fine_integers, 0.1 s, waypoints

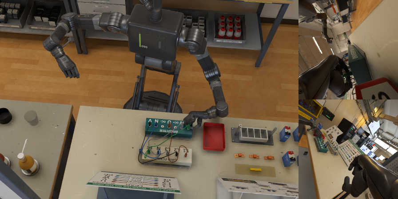R 356 -350 252, 24 34 -91, 52 74 42, 10, tips 18 29 107, 17 65 108, 6 43 74, -10 40 66, -21 39 60. L 395 307 67, 90 -32 -29, 30 95 -12, 1, tips 15 -35 106, 18 -56 108, 7 -45 62, -11 -43 55, -22 -42 51. Base. Camera 1265 312 1716, -51 -14 -85, -27 96 1
35619,-35014,25242,8881,28117,6164,995,1764,2911,10670,1746,6512,10771,625,4301,7385,-1005,4015,6597,-2149,3862,5950,39476,30708,6736,2031,18691,-3282,51,1531,-3525,10627,1849,-5609,10828,672,-4542,6209,-1052,-4349,5527,-2209,-4235,5054,0,0,0

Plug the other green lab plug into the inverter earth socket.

35646,-34980,25240,8888,27975,6145,991,1776,2822,10671,1698,6551,10817,623,4310,7340,-1012,4096,6587,-2058,3882,5990,39440,30695,6719,2021,18673,-3300,93,1518,-3414,10633,1849,-5709,10828,674,-4450,6310,-1075,-4378,5489,-2101,-4064,5191,6,-33,-9
